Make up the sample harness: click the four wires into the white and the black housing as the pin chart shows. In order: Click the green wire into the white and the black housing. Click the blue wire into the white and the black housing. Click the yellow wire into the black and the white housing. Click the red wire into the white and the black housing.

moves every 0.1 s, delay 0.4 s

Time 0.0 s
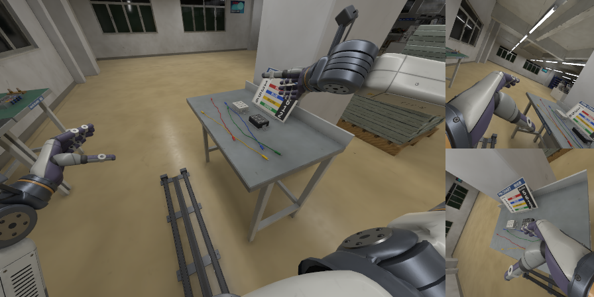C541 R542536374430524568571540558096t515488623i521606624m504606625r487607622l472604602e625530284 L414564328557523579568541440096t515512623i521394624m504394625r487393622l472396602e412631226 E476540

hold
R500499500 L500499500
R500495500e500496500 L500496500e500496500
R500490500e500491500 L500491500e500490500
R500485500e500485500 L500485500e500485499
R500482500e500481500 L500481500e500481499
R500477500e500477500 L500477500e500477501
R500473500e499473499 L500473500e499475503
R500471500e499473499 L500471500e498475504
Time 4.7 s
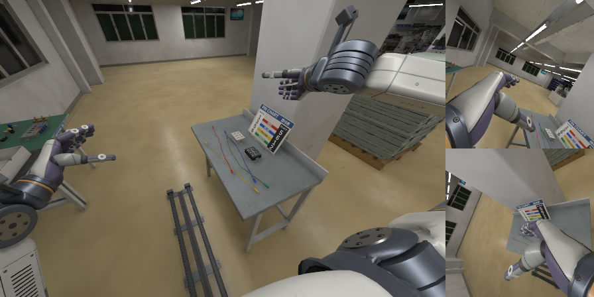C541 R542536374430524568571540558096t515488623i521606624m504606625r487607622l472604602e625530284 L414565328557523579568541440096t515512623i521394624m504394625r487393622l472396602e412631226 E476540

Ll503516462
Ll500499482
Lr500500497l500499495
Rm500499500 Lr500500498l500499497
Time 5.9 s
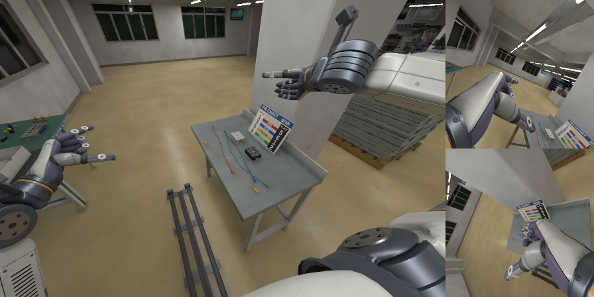C541 R542536374430524568571540558077t515488623i517605624m505554602r488554607l475567608e625530284 L414564328557523579568541440072t515512623i516395624m506457575r490460566l478461560e412631226 E476540

R499501500r500500499l500501497
R496504499498499502500r500500499
R491510498495497506500
R485518496491495510500
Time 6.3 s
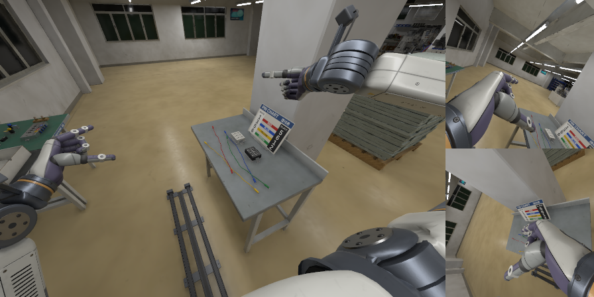C541 R542536374430524568571540558072t515488623i516605624m506543575r490540567l479539563e625530284 L414564328557523579568541440072t515512623i516395624m506457575r490460566l478461560e412631226 E476540

R479525494488493515500e500511507
R472531491484492520500e500512508
R467534486479491524500e500516510
R462536481475491529500e500521512
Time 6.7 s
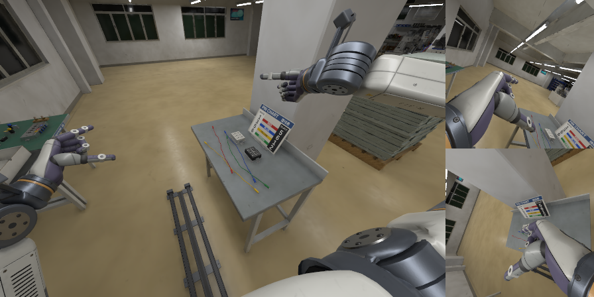C541 R540539373428523565567546558072t515488623i516605624m506543575r490540566l478539560e625530285 L414564328557523579568541440072t515512623i516395624m506457575r490460566l478461560e412631226 E476540

R461534478471492533500e501524511
R460531475467494537500e502530511
R462526474463496541500e502533509
R465520474460499545500
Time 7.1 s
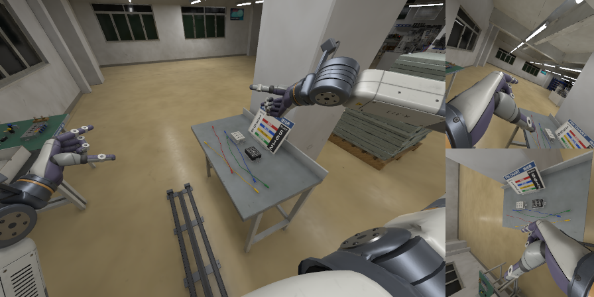C541 R528550368416516553545574550072t515488623i516605624m506543575r490540566l478539560e625535288 L414564328557523579568541440072t515512623i516395624m506457575r490460566l478461560e412631226 E476540

R470514478456502547500
R477509483453505548500e501540501
R487507492450509548500e501541497
R497509501448513548500e502546492
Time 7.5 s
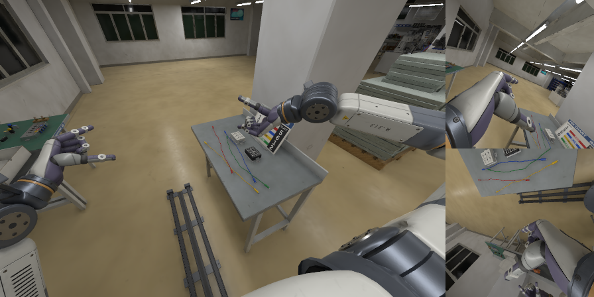C541 R514560359411493545499599513072t515488623i516605624m506543575r490540566l478539560e625545292 L414565328557523579568541440072t515512623i516395624m506457575r490460566l478461560e412631226 E476540

R508514510446517547500e500544488
R516521517444520545500e501543484
R524531520443522542500
R529542520444524539500
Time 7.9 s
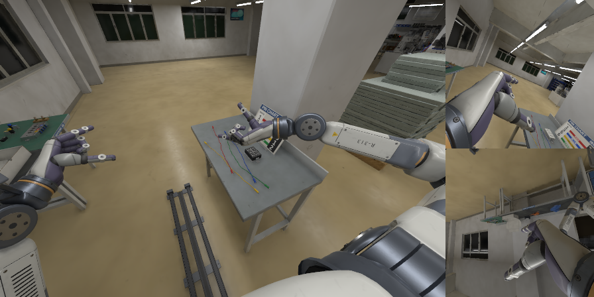C541 R506563354427475564440569460072t515488623i516605624m506543575r490540566l478539560e626559293 L414565328557523579568541440072t515512623i516395624m506457575r490460566l478461560e412631226 E476540

R533553516445525536500e501532474
R535561511447526533500e500531472
R536567503448526529500e500528470
R535570495451526525500
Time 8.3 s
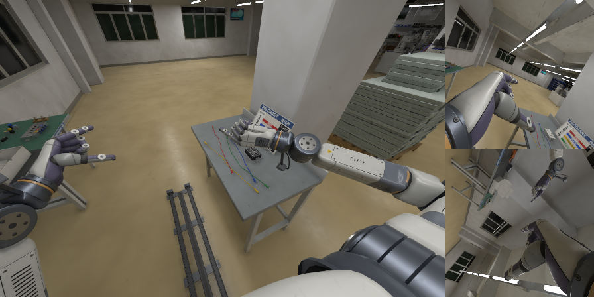C541 R514573362458501591410489458072t515488623i516605624m506543575r490540566l478539560e626574287 L414565328557523579568541439072t515512623i516395624m506457575r490460566l478461560e412631226 E476540

R531569486454525521500
R527564480458523518500
R523557475463520515500e499511475
R520551474467518513500
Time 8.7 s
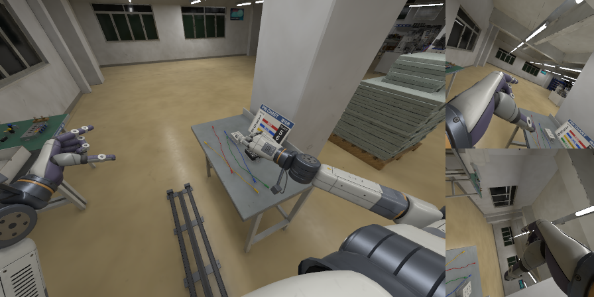C541 R528599365478552583421441516072t515488623i516605624m506543575r490540566l478539560e626586277 L414564328557523579568541439072t515512623i516395624m506457575r490460566l478461560e412631226 E476540

R515542474472515510500
R511532477478512507500
R508523482484509505500
R505514488490506503500
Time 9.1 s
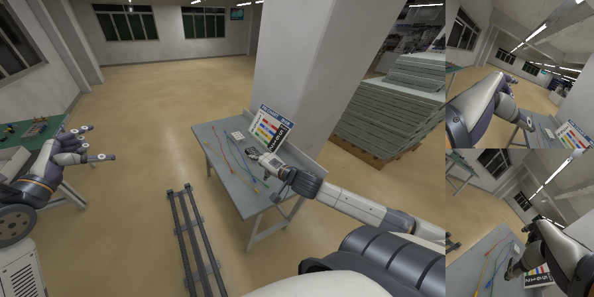C541 R539624356482584551447448567072t515488623i516605624m506543575r490540566l478539560e627591267 L414564328557523579568541439072t515512623i516395624m506457575r490460566l478461560e412631226 E476540

R502507495
R500502498498500500500
R500500500
R500499500500500500500
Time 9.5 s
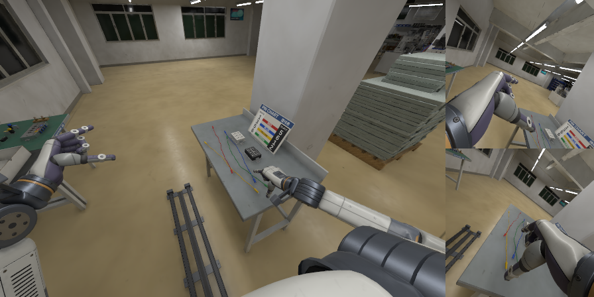C541 R543636348480593531462464585072t515488623i516605624m506543575r490540566l478539560e626593260 L414564328557523579568541440072t515512623i516395624m506457575r490460566l478461560e412631226 E476540

hold
R500500500t500508502i499493502 L497505498499499501500t500492501i499507501
Rt500512501i499489501 L488520494495496503500t500488501i499511501
Rt500512501i500489501 L479536489492493505500t500486501i500512501
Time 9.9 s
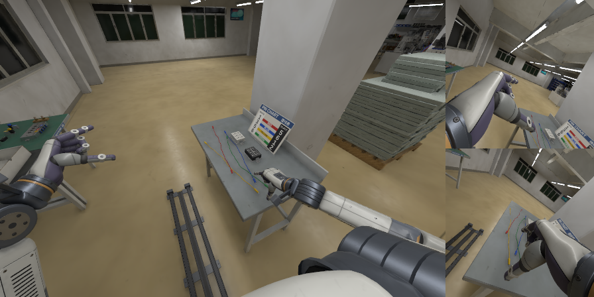C541 R543637346479594527464467587072t515488623i516605624m506543575r490540566l478539560e627593260 L414564328557523579568541440072t515512623i516395624m506457575r490460566l478461560e412631226 E476540

Rt500511500i500489500 L474545485490491507500t500487500i500513500
Rt500511500i500488500 L474547482489491508500t500487500i500513500
Rt500512500i500488500 L475546480489492509500t500487500i500513500
Rt500512500i500489500 L477545478488493509500t500487500i500513500
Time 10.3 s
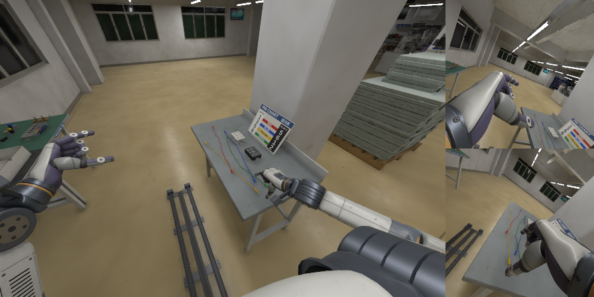C541 R543637346479594527464467587058t515497625i515596626m506543575r490540566l478539560e626593259 L412569327554527580569541440058t515503624i515404625m506457575r490460566l478461560e412632224 E476540

Rt500510500i500488500 L477544476488494510500t500489500i500511500
Rt500509500i500495500 L478543474487494511500t500494499i501508499m500500499r500500499
Rt500503500i500495500 L479543471487495512500t500502500i500501500r499500500
Rt500502500i500497500 L481542469486496513500t500498500i500501500r499500500
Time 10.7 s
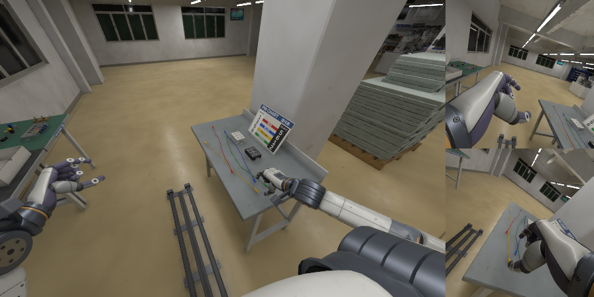C541 R543637346479594527464467587041t515508625i515584625m506543575r490540566l478539560e627593259 L403585321542541581571540442038t515490624i515417625m506457575r490460566l478461560e412633209 E476540

Rt500499500i500498500 L482540468486497513500t501482496i502518496m500500499r500500499l501500499
Rt501516497i502483497m500500498r500500498l501500498 L484538467486498514500t500499500i499500500l501500500
Rt500503499i500496499m500500499r500500499l500500499 L485536466486499514500t500501501i499497501m500500501r501500500
Rt500501500i500502500r500500501 L488534466485501514500r500500501
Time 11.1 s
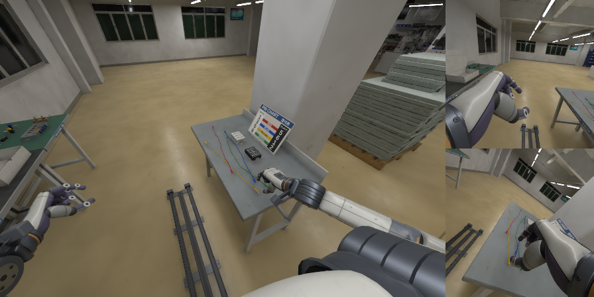C541 R543637346479594527464467587025t515519625i515575625m506543575r490540566l478539560e627593259 L394602311529559575570540441023t515480624i516428625m506457574r490460566l478461560e412632194 E476540

Rt499494501m500500501r500500501 L490531467485503514500
Ri499505501 L493528468486504514500
L495526469486506513500
Rl501500500 L498525471486507513500
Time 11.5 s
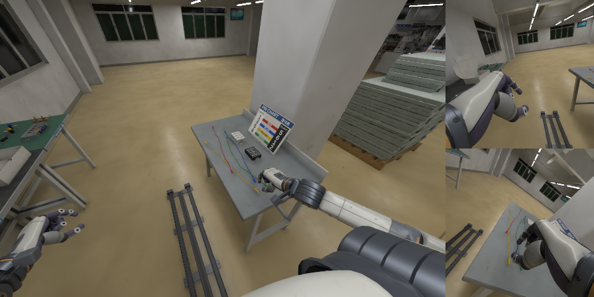C541 R543637346479594527464467587013t516526623i516565624m506543573r490540565l479539559e626593259 L386619296514577562564541435019t515477624i515429625m506457574r490460565l479461559e412627178 E476540

L500523472486508513500
L501519476489508511500
L501512485493505506500
L501505494497502502500
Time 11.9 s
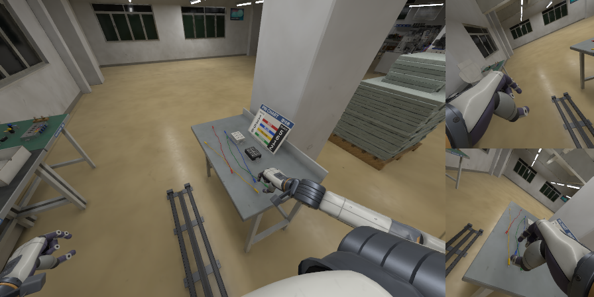C541 R543637346479594527464467587021t515522624i515572625m506543574r490540566l478539559e626593259 L383631283502589545552538424021t515478625i515428626m506457574r490460566l479461560e410619165 E476540

hold
hold
hold
B501500499
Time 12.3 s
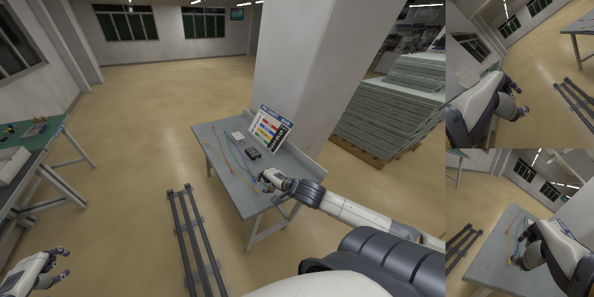C541 R543637346479594527464467587021t515521624i515572626m506543574r490540566l479539559e626593259 L383637275494594534541533415021t515478625i515428626m506457574r490460566l479461560e408611157 E476540

B504500495
B508500491
B511500486
B515501482
B519501477
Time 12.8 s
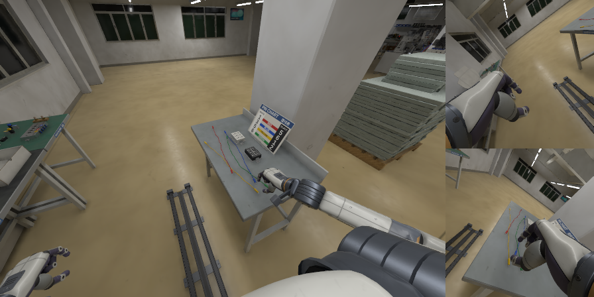C541 R543637346479594527464467587021t515521624i515572626m506543574r490540566l479539559e626593259 L383637275494594534541533415021t515478625i515428626m506457574r490460566l479461560e408611157 E476540

B524501473
B528502469
B532504464
B535505460
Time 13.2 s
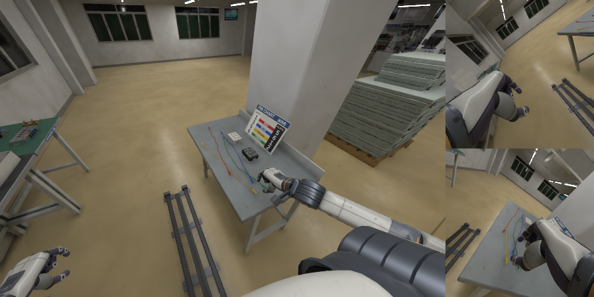C541 R543637346479594527464467587021t515521624i515572626m506543574r490540566l479539559e626593259 L383637275494594534541533415021t515478625i515428626m506457574r490460566l479461560e408611157 E476540

B539505457
B544507454
B547510451
B551513447
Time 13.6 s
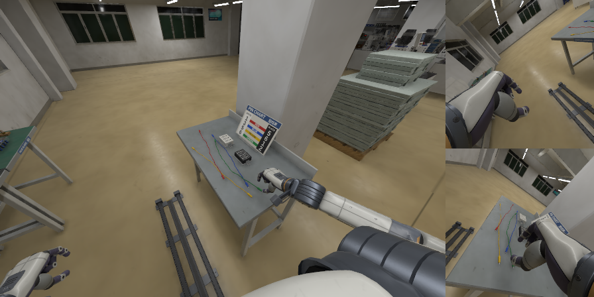C541 R543637346479594527464467587021t515521624i515572626m506543574r490540566l479539559e626593259 L383637275494594534541533415021t515478625i515428626m506457574r490460566l479461560e408611157 E476540

B555516443
B558519441
B561522439
B562526437
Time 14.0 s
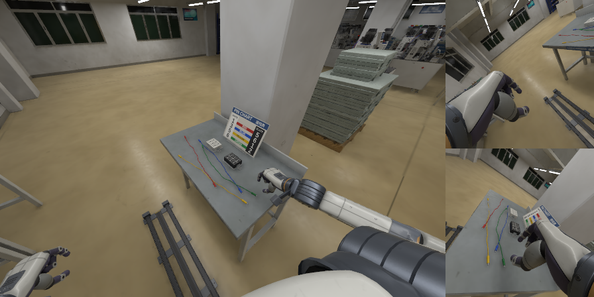C541 R543637346479594527464467587021t515521624i515572626m506543574r490540566l479539559e626593259 L383637275494594534541533415021t515478625i515428626m506457574r490460566l479461560e407611157 E476540

B564531435
R499500500 B565535433
B566539431
B564543431
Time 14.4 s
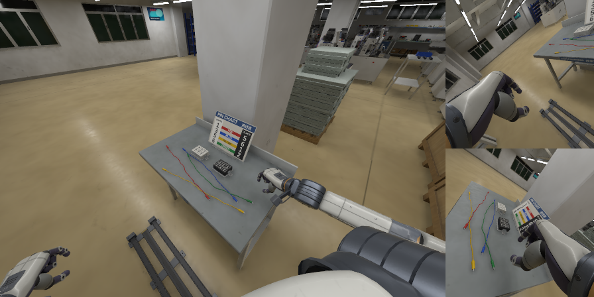C541 R543637346479594527464467587021t515521624i515572626m506543574r490540566l479539559e626593260 L383637275494594534541533415021t515478625i515428626m506457574r490460566l479461560e408611157 E476540

B563547430
B561550430
B560553429
B556556430
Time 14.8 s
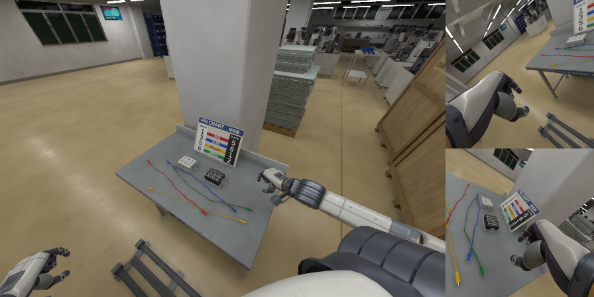C541 R543637346479594527464467587021t515521624i515572626m506543574r490540566l479539559e627593260 L383637275494594534541533415021t515478625i515428626m506457574r490460566l479461560e408611157 E476540

B552558431
B549560431
B545561432
B541561434
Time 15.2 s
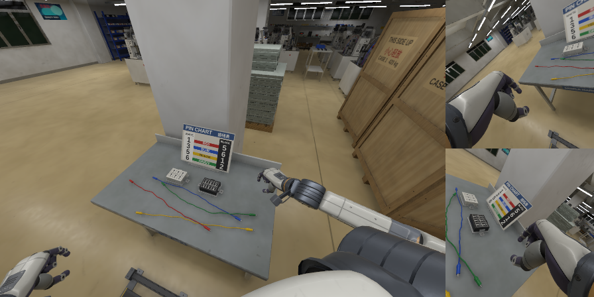C541 R543637346479594527464467587021t515521624i515572626m506543574r490540566l479539559e626593259 L383637275494594534541533415021t515478625i515428626m506457574r490460566l479461560e408611157 E476540

B537561435
B531559437
B527557439
L501499499 B524555442
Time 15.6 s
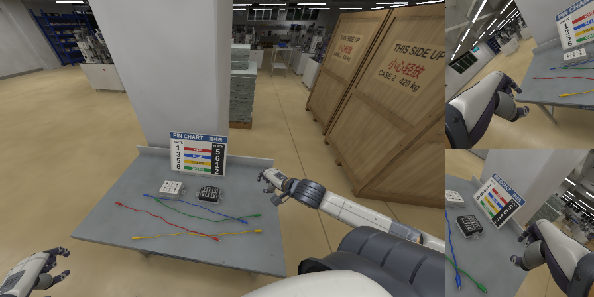C541 R543637346479594527464467587021t515521624i515572626m506543574r490540566l479539559e627593259 L384637275494594533541533415021t515478625i515428626m506457574r490460566l479461560e408611157 E476540

B520553445
B516550448
B513546451
B510541454
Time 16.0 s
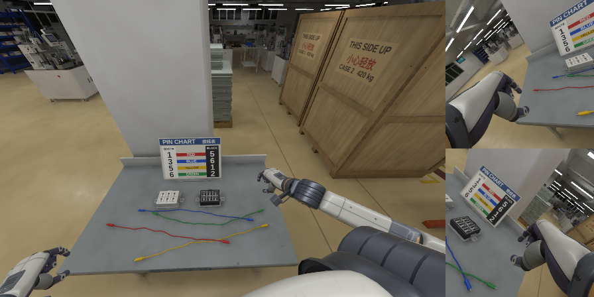C541 R543637346479594527464467587021t515521624i515572626m506543574r490540566l479539559e627593259 L384637275494594534541533415021t515478625i515428626m506457574r490460566l479461560e408611157 E476540

B508538457
B506534462
B504531466
B503527470
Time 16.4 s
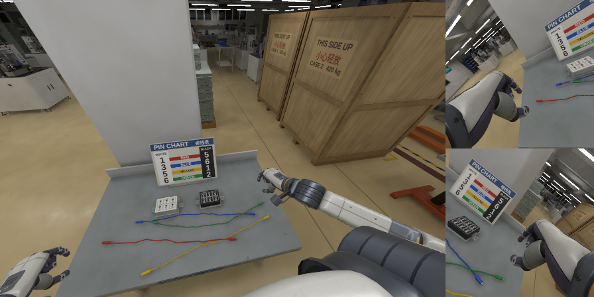C541 R543637346479594527464467587021t515521624i515572626m506543574r490540566l479539559e627593259 L384637275494594534541533415021t515478625i515428626m506457574r490460566l479461560e408611157 E476540

B502522474
B501518478
B501514483
B501511487
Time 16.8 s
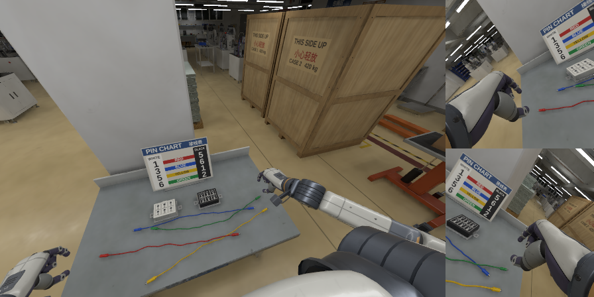C541 R543637346479594527464467587021t515521624i515572626m506543574r490540566l479539559e627593259 L383637275494594534541533415021t515478625i515428626m506457574r490460566l479461560e408611157 E476540

B500507492
hold
hold
hold
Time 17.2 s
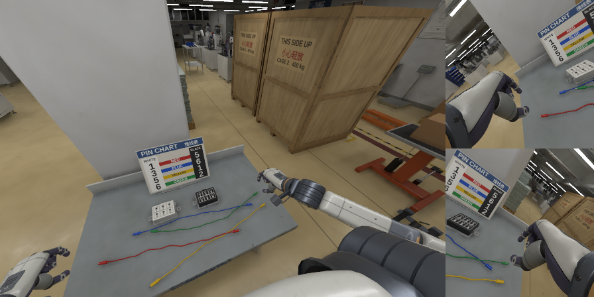C541 R543637346479594527464467587021t515521624i515572626m506543574r490540566l479539559e627594259 L383637275494594534541533415021t515478625i515428626m506457574r490460566l479461560e408611157 E476540

hold
hold
hold
hold
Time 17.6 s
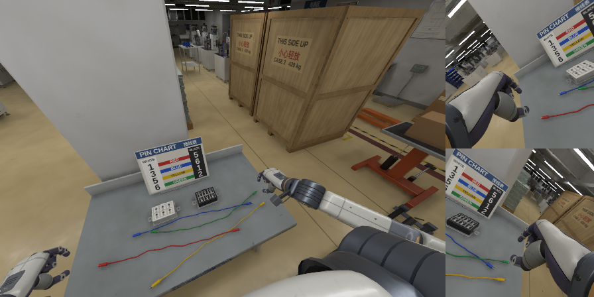C541 R543637346479594527464467587021t515521624i515572626m506543574r490540566l479539559e627594260 L383637275494594534541533415021t515478625i515428626m506457574r490460566l479461560e408611157 E476540

hold
hold
E507505
E530522
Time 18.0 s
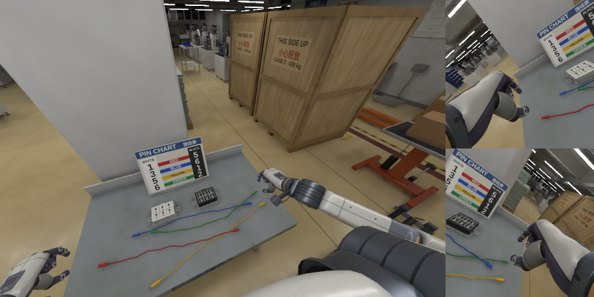C541 R543637346479594527464467587021t515521624i515572626m506543574r490540566l479539559e626593259 L383637275494594534541533415021t515478625i515428626m506457574r490460566l479461560e408611157 E476540

E560544
E583562
E587565
E566549
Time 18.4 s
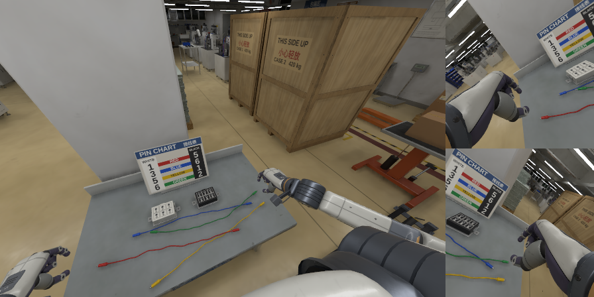C541 R543637346479594527464467587021t515521624i515572626m506543574r490540566l479539559e626593259 L383637275494594534541533415021t515478625i515428626m506457574r490460566l479461560e408611157 E476540

hold
hold
hold
hold
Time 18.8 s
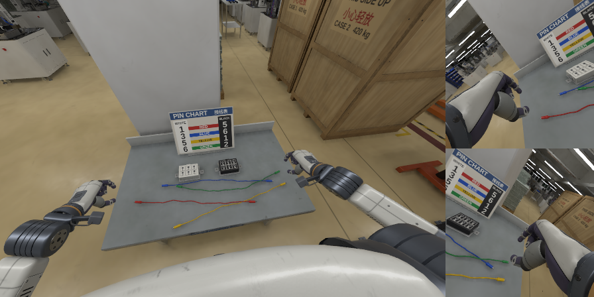C553 R575632332487594532490467594021t515521624i515572626m506543574r490540566l479539559e631589226 L401632308504594534516533407021t515478625i515428626m506457574r490460566l479461560e392607188 E492552

hold
hold
R501512507499499493500 L518513507499502507500
R503525513498498486500 L537526514498504514500
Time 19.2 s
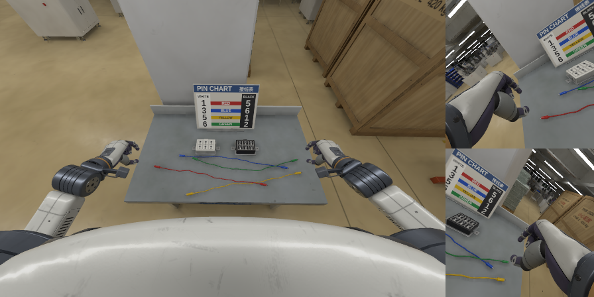C559 R588630323492594533502467594021t515521624i515572626m506543574r490540566l479539559e629587210 L413630322508594533504533406021t515478625i515428626m506457574r490460566l479461560e388605204 E500558

R505534519497497483500 L551534520498505517500
R505536519497497483500 L552535521498505517500
R505536518497497484500 L551535519498505516500
R504536516497498484500 L550536518499505516500
R504536516498498484500 L549536517499504516500
